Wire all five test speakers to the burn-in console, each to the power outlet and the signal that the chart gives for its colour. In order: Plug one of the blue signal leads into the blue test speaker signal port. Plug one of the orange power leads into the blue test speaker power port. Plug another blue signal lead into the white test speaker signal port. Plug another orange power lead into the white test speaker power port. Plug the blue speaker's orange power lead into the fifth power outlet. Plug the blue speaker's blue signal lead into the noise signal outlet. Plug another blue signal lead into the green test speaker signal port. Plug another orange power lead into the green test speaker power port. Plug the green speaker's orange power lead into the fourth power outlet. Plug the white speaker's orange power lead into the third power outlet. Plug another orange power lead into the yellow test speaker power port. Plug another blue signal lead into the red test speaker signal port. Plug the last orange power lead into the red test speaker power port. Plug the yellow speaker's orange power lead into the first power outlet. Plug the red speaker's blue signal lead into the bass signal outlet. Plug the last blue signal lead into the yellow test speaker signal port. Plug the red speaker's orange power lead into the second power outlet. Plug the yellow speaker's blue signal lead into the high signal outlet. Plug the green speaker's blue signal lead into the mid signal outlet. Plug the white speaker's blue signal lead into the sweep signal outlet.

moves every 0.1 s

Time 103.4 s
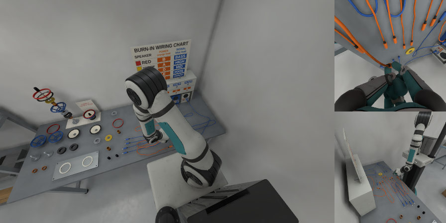C553 R504705348544580542566440546024t500534565i487514587m509506641r487507643l516504580e486554313

R525489541502485506500
R526497545502487506500
R528502547502489507500
R528504548503489507500
R528504549503489507500
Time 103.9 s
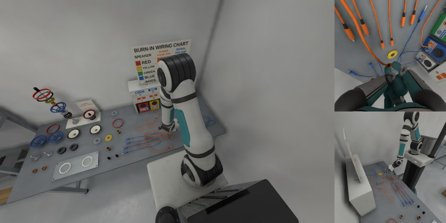C553 R517703371523582552560446559025t500536566i487514587m509506641r487507643l516504580e508551326

R528504549503488506500
R528503549504486505500
R528504548504485504500
R528505548504483503500
R529506548504482501500
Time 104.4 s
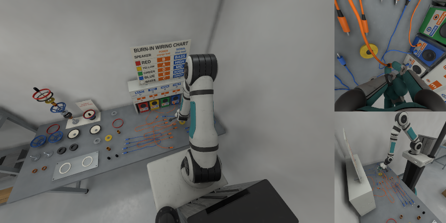C553 R530706397502580560548447570024t500535565i487514587m509506641r487507643l516504580e530556337

R528509547503480498500
R527513546503478496500
R526516545503477495500
R525517544503477493500
R520516541503480492500
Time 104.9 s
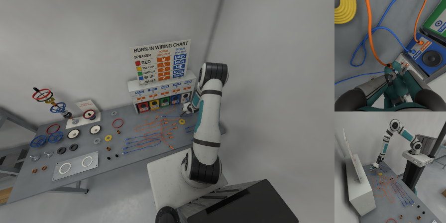C553 R543713422484578560513441580025t500536566i487514587m509506641r487507643l516504580e547570346

R514515537503484493500
R505512531502489495500
R499509524501494497500
R497505516
R497503509
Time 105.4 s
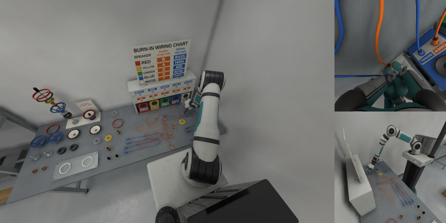C553 R546720437479578559495439579024t500535565i487514587m509506641r487507643l516504580e549582352

R498501504
hold
hold
hold
hold
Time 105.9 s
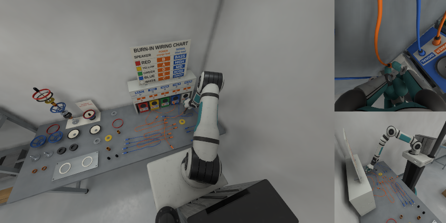C553 R546721439480578559495439579025t500536566i487514587m509506641r487507643l516504580e549583352

hold
R499498498
hold
hold
hold
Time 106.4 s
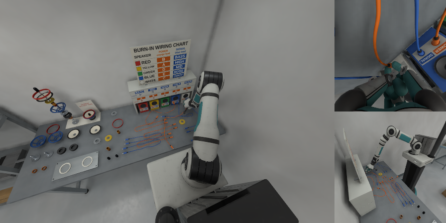C553 R546720439480578559495439579024t500535566i487514587m509506641r487507643l516504580e549583352

R498497501501498498500
R497495502501497497500
R496494504502496496500
R496493505503495495500
R496494506502495496500
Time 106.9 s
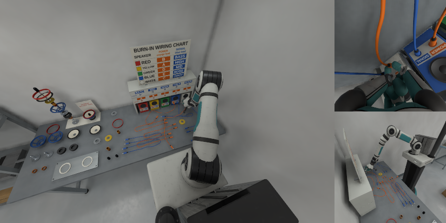C553 R544718441481577560485437576024t500535565i487514587m509506641r487507643l516504580e547582352

R497496505501497497500
R497498505
R498498505
R498498505
R498498505
